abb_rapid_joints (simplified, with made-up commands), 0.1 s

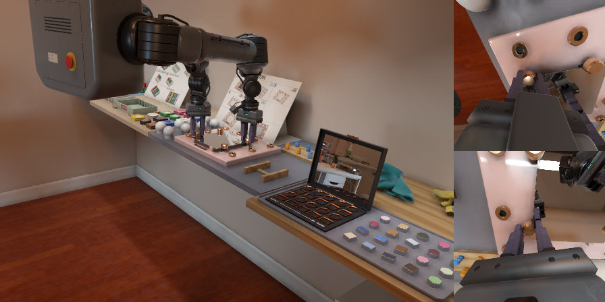R joints 85 11 -106 54 -73 5 131, 602 -122 57, 0 0 -100, -6 100 0, 27. L joints 100 9 -129 84 -53 14 -138, 516 75 57, -1 0 -100, 83 -56 0, 27. Torso joints 497. Base. Camera -633 -1028 543, 73 60 -33, 65 -76 5
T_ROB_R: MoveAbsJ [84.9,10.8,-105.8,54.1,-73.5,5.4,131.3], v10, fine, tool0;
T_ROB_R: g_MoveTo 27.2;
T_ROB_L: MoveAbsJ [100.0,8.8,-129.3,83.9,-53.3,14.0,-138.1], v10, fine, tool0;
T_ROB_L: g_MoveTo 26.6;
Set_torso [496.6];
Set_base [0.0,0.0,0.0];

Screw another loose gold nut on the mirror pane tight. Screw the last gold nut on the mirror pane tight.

T_ROB_R: MoveAbsJ [83.5,10.9,-102.4,53.1,-75.3,2.8,143.1], v150, fine, tool0;
T_ROB_R: g_MoveTo 42.2;
T_ROB_L: MoveAbsJ [101.6,7.9,-131.9,84.7,-50.4,14.9,-150.3], v150, fine, tool0;
T_ROB_L: g_MoveTo 41.6;
